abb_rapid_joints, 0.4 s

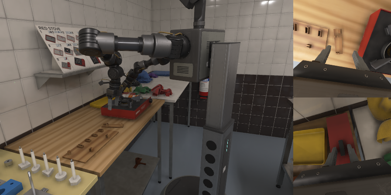R joints 78 -8 -129 25 -27 7 -55, 798 -48 66, 57 20 -80, 33 -94 0, 33. L joints 103 58 -125 131 -67 -20 -1, 403 381 132, 16 6 -99, 34 -94 0, 69. Torso joints 871. Camera -444 1059 513, 62 -73 -30, -77 -64 -2
T_ROB_R: MoveAbsJ [77.8,-7.9,-128.9,25.0,-27.0,7.3,-54.9], vmax, fine, tool0;
T_ROB_R: g_MoveTo 32.6;
T_ROB_L: MoveAbsJ [103.0,58.0,-125.1,131.0,-66.8,-20.0,-1.3], vmax, fine, tool0;
T_ROB_L: g_MoveTo 69.2;
Set_torso [870.6];

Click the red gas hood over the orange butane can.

T_ROB_R: MoveAbsJ [77.7,-8.0,-129.0,24.9,-26.9,7.4,-54.9], vmax, fine, tool0;
T_ROB_R: g_MoveTo 0.0;
T_ROB_L: MoveAbsJ [103.0,58.0,-125.1,131.0,-66.8,-20.0,-1.2], vmax, fine, tool0;
